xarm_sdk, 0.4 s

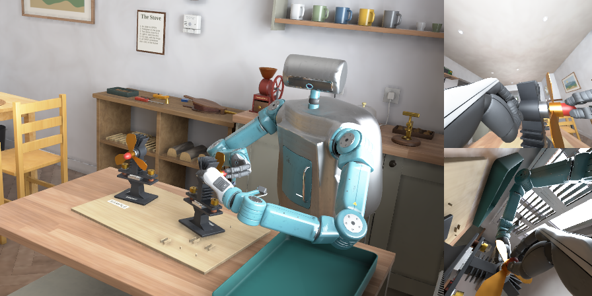R 483 88 181, 91 41 0, -39 88 27, 9, tips 16 35 124, 22 58 126, 4 59 126. L 576 131 184, 4 -93 -37, -59 28 -76, 0, tips 21 -44 80, 15 -58 127, 6 -43 74. Base. Camera 1107 1401 707, -40 -87 -29, -92 40 7
right.set_servo_cartesian([483.2, 88.2, 181.1, 90.4, 74.5, 114.6])
right.set_gripper_position(76)
right.move_thumb(16.1, 34.7, 124.3)
right.move_index(21.9, 58.0, 126.3)
right.move_middle(3.6, 58.6, 125.7)
left.set_servo_cartesian([576.0, 131.1, 184.4, -116.4, -32.6, -162.4])
left.set_gripper_position(0)
left.move_thumb(21.0, -44.0, 80.2)
left.move_index(15.5, -57.8, 127.1)
left.move_middle(5.7, -43.2, 74.4)
base.move(0.0, 0.0, 0.0)

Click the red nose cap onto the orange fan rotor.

right.set_servo_cartesian([491.3, 85.9, 181.7, 90.2, 74.8, 113.4])
right.set_gripper_position(0)
right.move_thumb(16.1, 48.5, 120.2)
right.move_index(20.6, 47.2, 122.9)
right.move_middle(3.9, 52.7, 123.8)
left.set_servo_cartesian([571.1, 126.5, 185.9, -116.0, -32.4, -164.5])
left.move_thumb(21.3, -44.2, 80.7)
left.move_index(19.5, -34.7, 119.0)
left.move_middle(5.7, -43.2, 74.3)
base.move(0.1, 0.0, 0.0)
